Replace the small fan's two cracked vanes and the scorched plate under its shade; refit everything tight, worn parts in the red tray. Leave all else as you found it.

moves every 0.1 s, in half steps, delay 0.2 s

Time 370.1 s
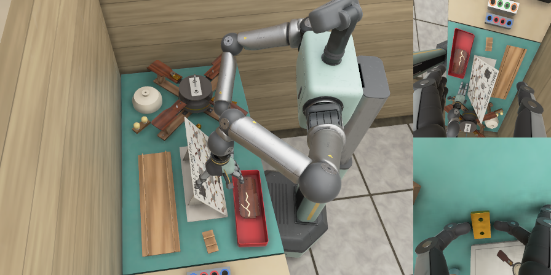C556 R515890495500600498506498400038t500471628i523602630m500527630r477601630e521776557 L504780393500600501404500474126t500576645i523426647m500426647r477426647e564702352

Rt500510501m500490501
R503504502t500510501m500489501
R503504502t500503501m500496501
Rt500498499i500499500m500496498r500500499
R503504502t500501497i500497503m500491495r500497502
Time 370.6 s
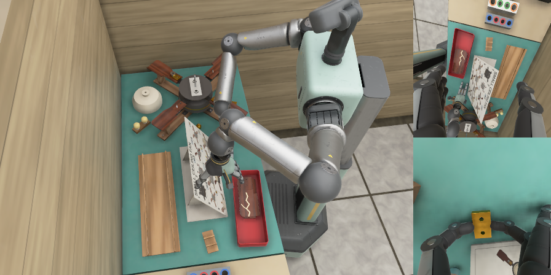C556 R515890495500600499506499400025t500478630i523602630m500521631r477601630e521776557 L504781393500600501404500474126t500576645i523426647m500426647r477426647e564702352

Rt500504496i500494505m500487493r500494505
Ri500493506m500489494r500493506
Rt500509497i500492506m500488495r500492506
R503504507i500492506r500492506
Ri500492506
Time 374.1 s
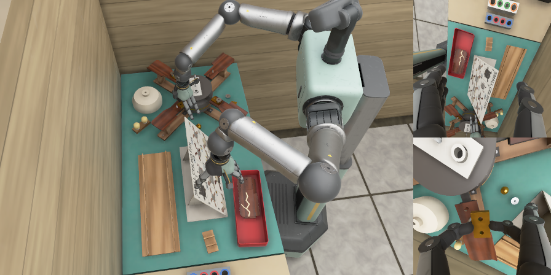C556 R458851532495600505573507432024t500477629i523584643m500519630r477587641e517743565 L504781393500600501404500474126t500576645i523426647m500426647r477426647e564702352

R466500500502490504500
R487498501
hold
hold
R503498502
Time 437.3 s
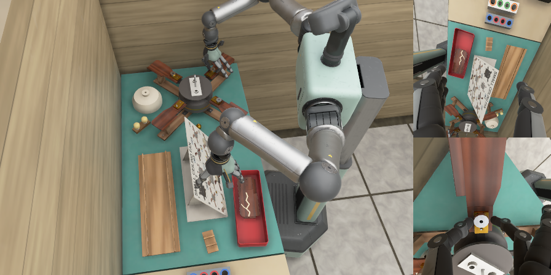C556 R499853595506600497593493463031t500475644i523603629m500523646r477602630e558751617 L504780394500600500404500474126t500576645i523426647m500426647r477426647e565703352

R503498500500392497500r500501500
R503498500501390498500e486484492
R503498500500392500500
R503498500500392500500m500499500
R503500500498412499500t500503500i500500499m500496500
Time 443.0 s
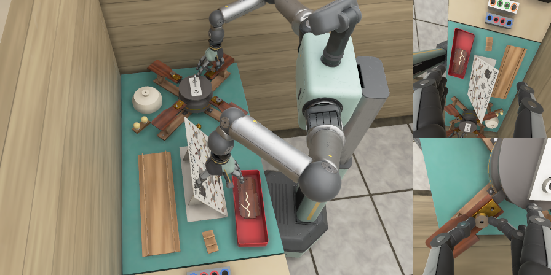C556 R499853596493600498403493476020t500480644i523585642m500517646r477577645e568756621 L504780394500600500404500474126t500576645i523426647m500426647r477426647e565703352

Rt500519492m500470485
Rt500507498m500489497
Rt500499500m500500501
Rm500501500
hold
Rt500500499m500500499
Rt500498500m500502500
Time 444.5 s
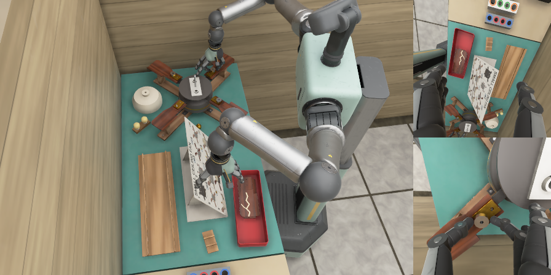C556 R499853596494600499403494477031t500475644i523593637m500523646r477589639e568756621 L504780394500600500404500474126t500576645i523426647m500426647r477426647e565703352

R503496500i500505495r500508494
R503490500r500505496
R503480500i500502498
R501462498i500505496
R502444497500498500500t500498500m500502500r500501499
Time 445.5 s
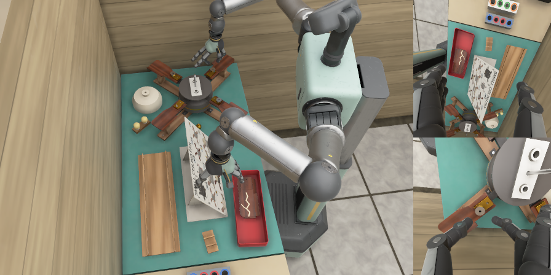C556 R499834591493600497407493463035t500473644i523601630m500526646r477602629e569748622 L504780394500600500404500474126t500576645i523426647m500426647r477426647e565703352

R500480424501428498500i500502498e458448480
R497492422500424500500e451450472
R496498423498426499500e449462468
R494498422498426499500i500503497
R492498423500424500500
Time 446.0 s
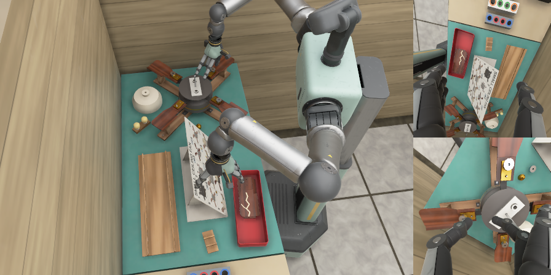C556 R499829571496600494449493414035t500473644i523601631m500526646r477602629e559735616 L504780394500600500404500474126t500576645i523426647m500426647r477426647e564703352

R489498423500422500500
R486502423501424498500
R482512423501424498500e434488445
R482526423498424499500e432496437
R479544426498424499500
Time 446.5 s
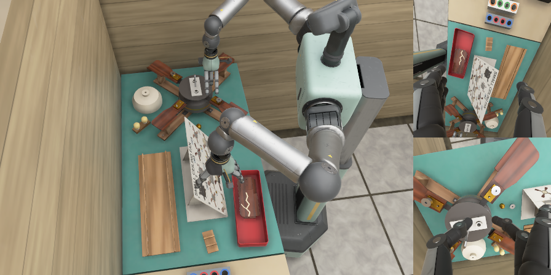C556 R496829552501600494512494401035t500473644i523601631m500526646r477602629e546733607 L504780394500600500404500474126t500576645i523426647m500426647r477426647e565703352

R478560428500424500500
R474574427500424500500
R471584427500424500500
R470586429500424500500
R469586431500424500500
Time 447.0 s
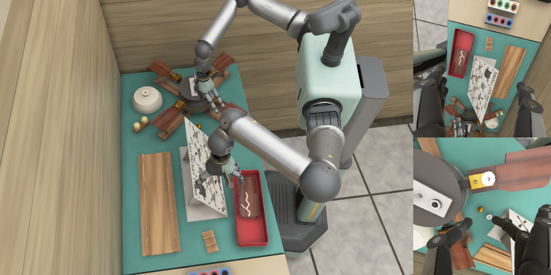C556 R488848529506600496579493439035t500473644i523601631m500526646r477602629e525739583 L504780393500600500404500474126t500576645i523426647m500426647r477426647e565703352

R473586439500434500500
R476582451499446502500
R483572466499460502500
R490560480499474502500
R496540495
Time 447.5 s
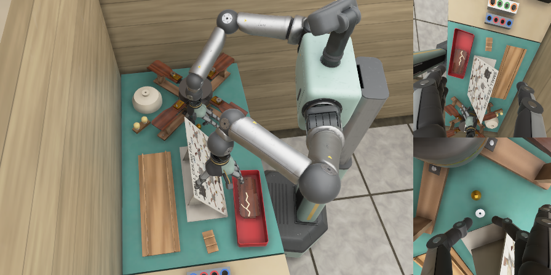C556 R482869514507600499599493487035t500473644i523601631m500526646r477602629e516750562 L504781393500600501404500474126t500576645i523426647m500426647r477426647e565703352

R500524500
hold
hold
hold
hold
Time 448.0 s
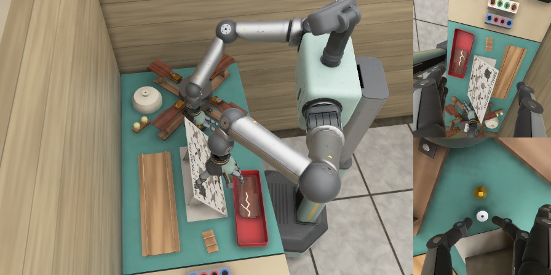C556 R480877513507600500600493495035t500473644i523601631m500526646r477602629e515757555 L504780393500600500404500474126t500576645i523426647m500426647r477426647e565703352

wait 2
R502500504
hold
R502498504
hold
R503498502
R504500501
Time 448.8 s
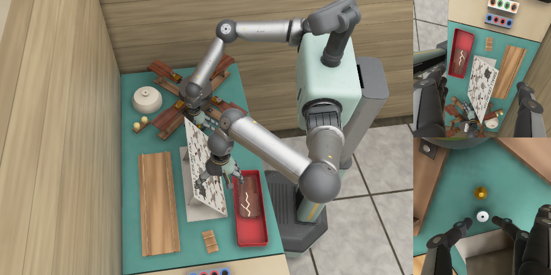C556 R480877513507600500600493495035t500473644i523601631m500526646r477602629e515757556 L504780393500600501404500474126t500576645i523426647m500426647r477426647e565703352

R505510496
R505522494500498500500
R505528496e503534490
R504526498
R503520502
R502512501
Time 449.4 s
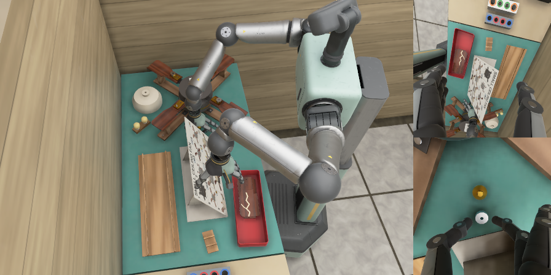C556 R481882512507600500600493495035t500473644i523601631m500526646r477602629e515762554 L504781393500600501404500474126t500576645i523426647m500426647r477426647e565703352

R502506501
hold
hold
hold
R503502502
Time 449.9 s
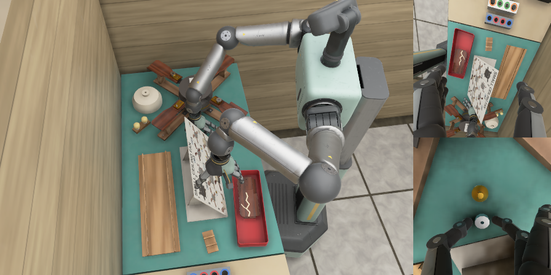C556 R481885512507600500600493495035t500473644i523601631m500526646r477602629e515764553 L504780393500600501404500474126t500576645i523426647m500426647r477426647e565703352

R503504502
hold
Rt500499501
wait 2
R503500500t500502500i500502498m500497500
R502498497t500506500m500494500
Rt500509500m500490500
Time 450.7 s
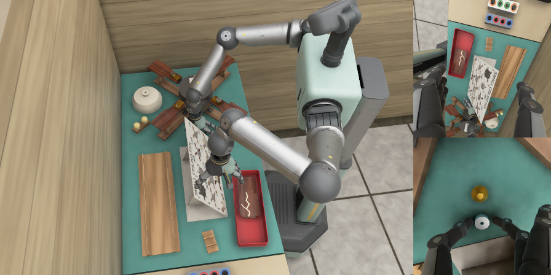C556 R481886512507600500600493495034t500473645i523600631m500525646r477602629e516764553 L504780393500600501404500474126t500576645i523426647m500426647r477426647e565703352

Rt500502500m500497500
Rt500507498i500501499m500490497r500496503
Rt500512495i500498502m500481492r500494505
Rt500515494i500495504m500477490r500494505
Ri500493505m500479491r500494505
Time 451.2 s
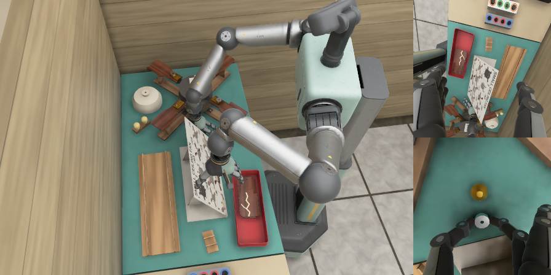C556 R481886511507600500600493495022t500479644i523599633m500519646r477599632e515764553 L504780393500600501404500474126t500576645i523426647m500426647r477426647e565703352

R502496501t500515495i500493505m500478491r500494505
R502492501i500493505r500493505
R502488501i500493504r500493504
R503484502r500494504
R503476502i500496502r500494504
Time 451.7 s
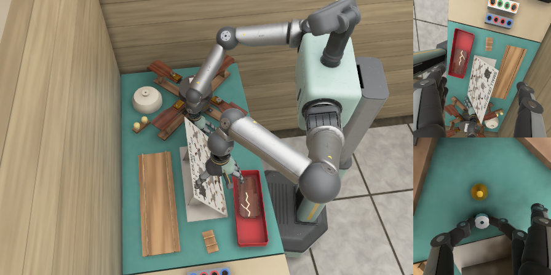C556 R481884511507600500600493495021t500480644i523589640m500518646r477589639e515763553 L504780393500600501404500474126t500576645i523426647m500426647r477426647e565703352

R502460504i500495503r500493504
R499442504500496500500i500495503r500497502
R494426508500484500500
R487412515500468500500r500499500
R478408524501450498500r500500499
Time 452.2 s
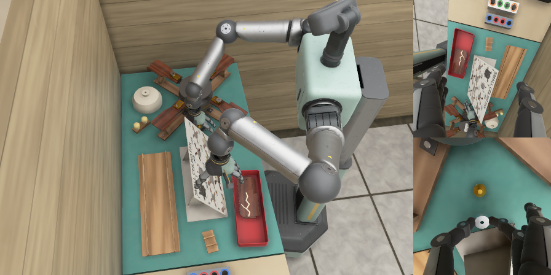C556 R481874512507600500600493498021t500480644i523582644m500518646r477583643e515758556 L504780393500600501404500474126t500576645i523426647m500426647r477426647e565703352

R472408532501436498500
R468416534501428498500r500497501e503446502
R463424538501424498500r500495502e505458504
R463444538500422497500e503474500
R463462538501420498500e501488498
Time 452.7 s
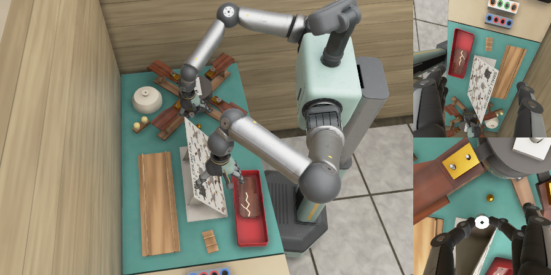C556 R473851519505600504586494550021t500480644i523581644m500518646r477581643e516739560 L504780393500600501404500474126t500576645i523426647m500426647r477426647e565703352

R463480538501418498500e500498497
R466494537501420498500e498508496
R466498537501422498500e498512499
R466498537501422498500e499516502
R469498532500430500500e499516504
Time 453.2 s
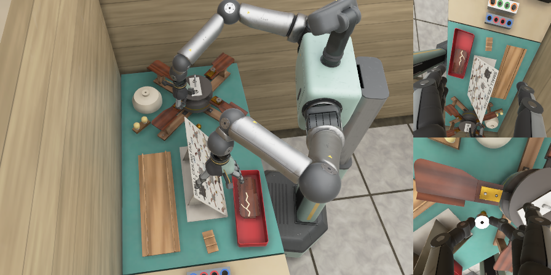C556 R461844529501600507522493597021t500480644i523581644m500518646r477578645e516736560 L504780393500600501404500474126t500576645i523426647m500426647r477426647e565703352

R475498529500442500500
R483498520500458500500
R491498513500474500500
hold
hold
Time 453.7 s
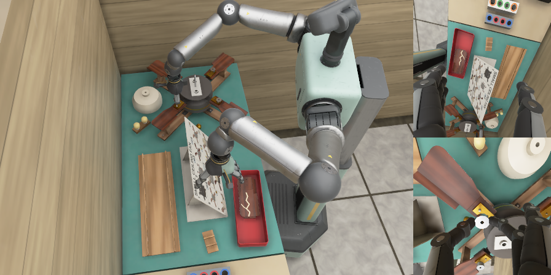C556 R455844535498600507477493597021t500480644i523581644m500518646r477578645e516737561 L504780393500600500404500474126t500576645i523426647m500426647r477426647e565703352

R502496501500500500500
hold
R503498502
hold
hold
R505514496500484500500
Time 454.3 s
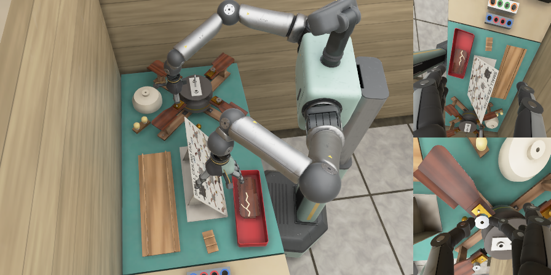C556 R454844536498600507474493596021t500480644i523581644m500518646r477578645e516737561 L504780393500600501404500474126t500576645i523426647m500426647r477426647e565703352

R507530493500470500500
R505534496500470500500
R504524501499478502500
R504514501499488502500
R503504502
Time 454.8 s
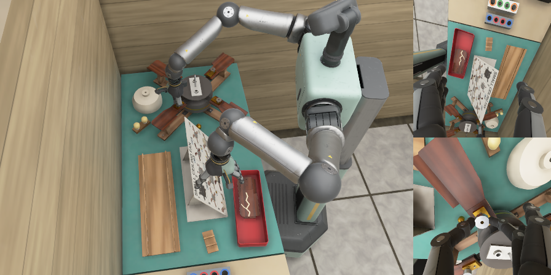C556 R455850535497600506457493590021t500480644i523581644m500518646r477578645e516739560 L504780393500600501404500474126t500576645i523426647m500426647r477426647e565703352

hold
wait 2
R503502502
R503506502
R503508502
R502506501
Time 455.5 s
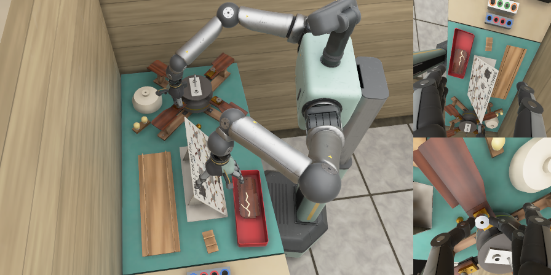C556 R455852535496600506455493589021t500480644i523581644m500518646r477578645e516740560 L504780393500600501404500474126t500576645i523426647m500426647r477426647e565703352

R503504502
R503502502
R503502502
R503504502
R503498502
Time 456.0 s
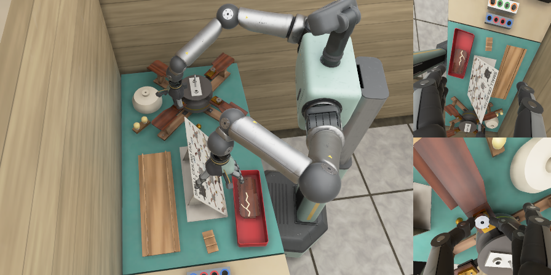C556 R455853535496600506455493589021t500480644i523581644m500519646r477578645e515741560 L504780393500600501404500474126t500576645i523426647m500426647r477426647e565703352

hold
hold
hold
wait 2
R502498501500546500500
R503498500499592502500
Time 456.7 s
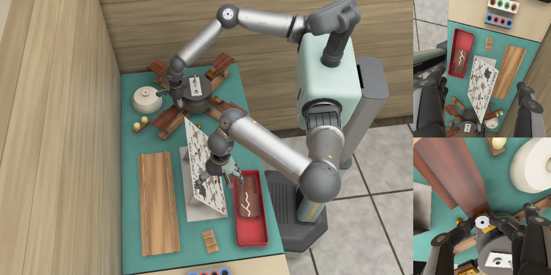C556 R455853535496600506455493589021t500480644i523581644m500519646r477578645e515741560 L504780393500600501404500474126t500576645i523426647m500426647r477426647e565703352

R503498500500610503500
R503498500500610503500
R503498500499612502500
R503498500499610502500
R504498498500610503500
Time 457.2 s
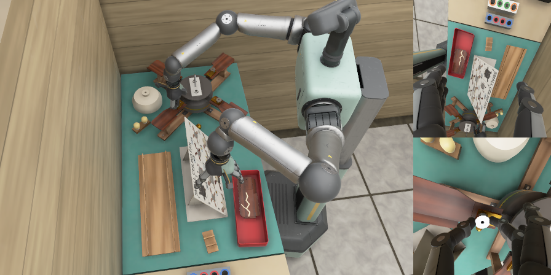C556 R454853535503600506547493588021t500480644i523581644m500519646r477578645e515749558 L504780393500600501404500474126t500576645i523426647m500426647r477426647e565703352

R504498498500612503500
R504498498499610502500e498512489
R504498498499610502500e499502492
R504498498499610502500e500502500
R505498496498610503500
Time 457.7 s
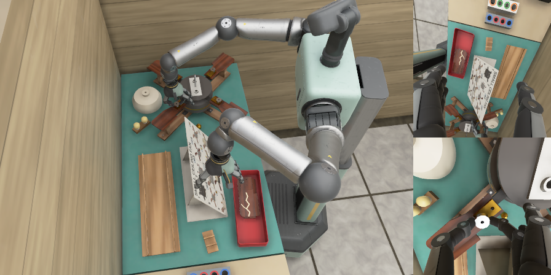C556 R454853535507600501600493504021t500480644i523581644m500519646r477578645e515754557 L504780393500600500404500474126t500576645i523426647m500426647r477426647e565704352

R505498496499608504500e504506518
R505498496499610502500
R502498497499610502500e505508514
R502500497498612503500e504502522
R504498495499612504500
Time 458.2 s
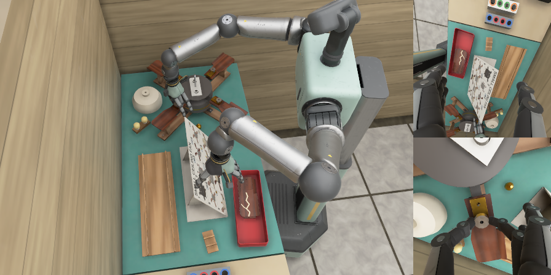C556 R454853535505600495563493423021t500479645i523581644m500518646r477578645e516755562 L504780394500600500404500474126t500576645i523426647m500426647r477426647e565703352

R504498495499610502500
R502500497499610502500t500516494m500480492e506516512
R502500497498608503500e504504515
R502498497499610504500e506500512
R505498496499610504500e503504507
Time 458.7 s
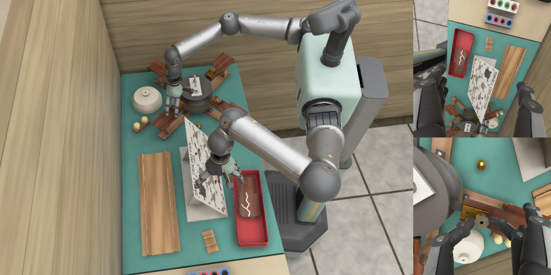C556 R454853535499600494464494407021t500479645i523581644m500517646r477578645e518757568 L504780394500600500404500474126t500576645i523426647m500426647r477426647e565703352

R504500495498610503500
R504498495498608503500
R504498495499610502500
R504498495499606502500t500512496m500484494e494504484
R502498497500582503500t500504499m500494498
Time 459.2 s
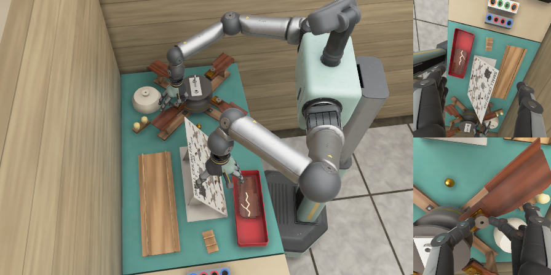C556 R454853535493600499402493483021t500479644i523581644m500518646r477578645e520760572 L504780394500600500404500474126t500576645i523426647m500426647r477426647e565703352

R502498497500550503500t500499500m500499500
R502498497499526502500t500499500m500500499
Rt500498500m500499500
Rm500499499
Rt500497500m500501500
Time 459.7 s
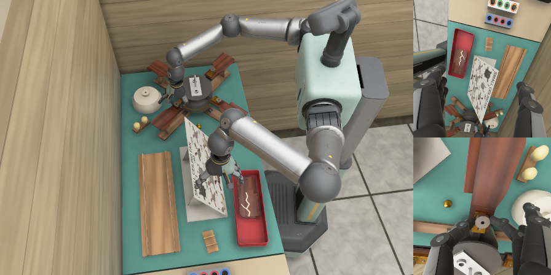C556 R455853535494600502407493537025t500478645i523581644m500521647r477578645e519761570 L504780393500600501404500474126t500576645i523426647m500426647r477426647e565703352

Rt500497500m500501499
Rt500498500
R503498502500474500500
R503500502501426498500e500482503
R503500502501394498500i500507496m500501501r500508496
R500496503500384497500i500512492m500502501r500513493
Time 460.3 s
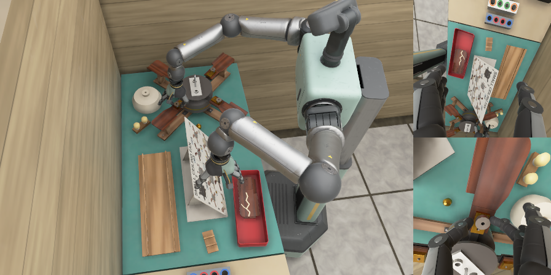C556 R455853534493600501401493512029t500475645i523581644m500522646r477578645e519760570 L504780393500600501404500474126t500576645i523426647m500426647r477426647e565703352

R502498504500384497500i500516489r500514492
R502498501500382500500i500513491r500513492e491476491
R503498502501384498500i500509493r500510493
R503496502500384497500i500506495r500509494
R502498501500382497500
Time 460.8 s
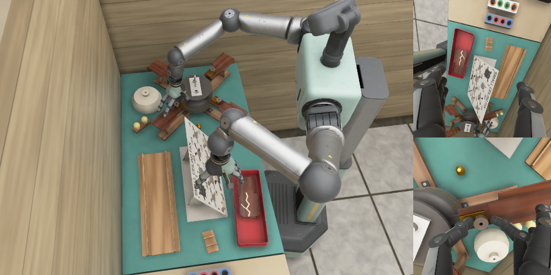C556 R454853534496600495435493424030t500475645i523597634m500523647r477595635e519755571 L504781393500600500404500474126t500576645i523426647m500426647r477426647e565703352

R502498501501382498500e485476462
R502498501501384498500
R502498501498384499500r500501499
R503498502498382499500r500502498
R502496504501384498500
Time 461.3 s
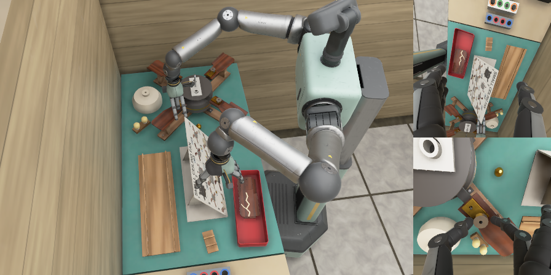C556 R455853534503600494537493407031t500475645i523601630m500523647r477600631e516748564 L504780393500600500404500474126t500576645i523426647m500426647r477426647e565703352

R503498502501390498500
R503498500501388498500i500501499r500503497e492504470
R504498501501388498500e494524484
R503498502501386498500r500504497e497530490
R502500504501384498500r500503498e497518490
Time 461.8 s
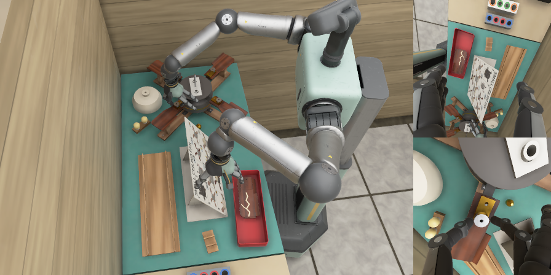C556 R455853534507600501600493499031t500475645i523602629m500523647r477600632e514745556 L504780393500600501404500474126t500576645i523426647m500426647r477426647e565703352

R503500502500384497500e499508492
R504498501500382497500e498502499
R504498501501382498500e499498504
R504498501501382498500e501498508
R503498502500384497500
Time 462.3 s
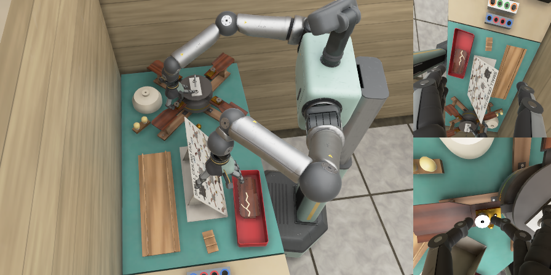C556 R455853535503600506556493583031t500475645i523602629m500523647r477601630e514747556 L504781393500600501404500474126t500576645i523426647m500426647r477426647e565703353

R503500502500396497500t500502500m500497500
R503498502500424500500t500505500m500495500
R503498502500454500500m500495500
R503498502500480500500t500504500m500500499
Rt500501500m500496499
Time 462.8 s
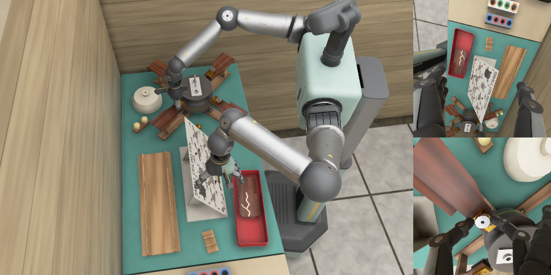C556 R455853535497600507468493594026t500477645i523602629m500521647r477601631e515742559 L504780393500600501404500474126t500576645i523426647m500426647r477426647e565702352

Rt500507498i500498502m500487496r500499500
Rt500513495i500496504m500478491r500496503
R503498502500518500500t500514495i500494505m500477491r500494505
R504498501499560502500t500509497i500494505m500486495r500494505
R503496500499596502500t500506498i500494505m500490497r500496503
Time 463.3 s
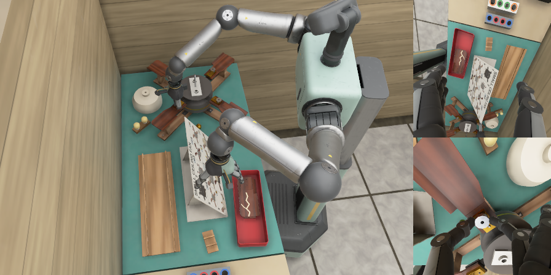C556 R454853535498600507471493595022t500479645i523599632m500519646r477595636e515742558 L504780393500600501404500474126t500576645i523426647m500426647r477426647e565702352

R503498500499612502500i500493505r500496502
R503498500500612503500t500508497i500493505m500486495r500497502
R503498500500614503500t500510497i500493504m500483494r500498502
R506498499499614502500t500511496i500493504m500481493r500495503
R506498499499614502500t500513495i500493504m500479491r500498501
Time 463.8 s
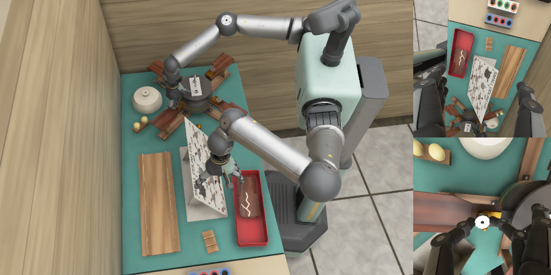C556 R454853535504600506564493577022t500479644i523589639m500519646r477590639e515750557 L504780393500600500404500474126t500576645i523426647m500426647r477426647e565703352

R504498498500614503500t500514494i500493504m500477490r500501500e499516492
R504498498500614503500e500506497
R504496498498614503500e501502508
R504496498498612503500i500498501m500478491r500501499
R504498498499614502500r500498501
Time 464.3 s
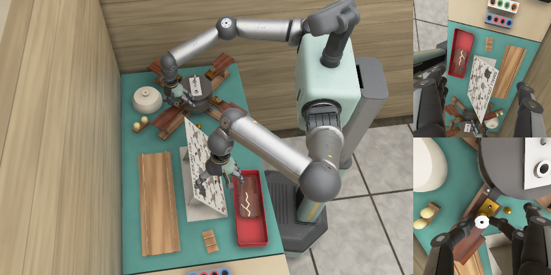C556 R455853535507600500598493482021t500479644i523581644m500518646r477588641e515754558 L504780393500600501404500474126t500576645i523426647m500426647r477426647e565703353

R505498496499614502500t500515494r500496502
R504498495500612503500
R504498495500612503500i500499500m500480491r500496502
R504498495498612503500m500480492r500496502
R504498495498612503500
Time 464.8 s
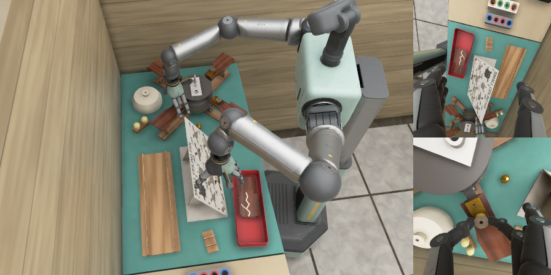C556 R455853535503600494531494405021t500478644i523579645m500517646r477584642e517759565 L504780394500600500404500474126t500576645i523426647m500426647r477426647e565703352

R504498495499614502500i500499500m500481492r500497501e509518514
R504498495500614503500
R504498495500612503500r500497501
R504498495498610503500
R504498495498608503500e500504500
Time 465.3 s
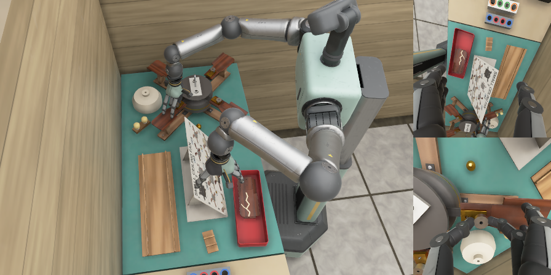C556 R454853535497600495441494420021t500478644i523578645m500517646r477580644e520764570 L504780394500600500404500474126t500576645i523426647m500426647r477426647e565703352

R504498495500610503500e496490492
R504498495500612503500e491482486
R504498495499614502500e490478483
R504496495499602502500t500510497m500486495
R502496497500576503500t500502499m500496499
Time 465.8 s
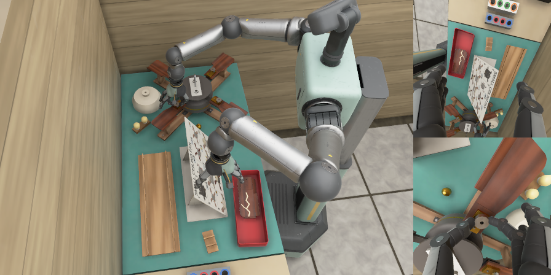C556 R454854535494600501402494521021t500479644i523578645m500518646r477578645e520763570 L504780393500600500404500474126t500576645i523426647m500426647r477426647e565703352

R504498495500546503500t500499500m500499500
R502498497499522502500t500498500m500499500
Rm500499499
R503498500t500498500m500499499
Rt500498500m500500499
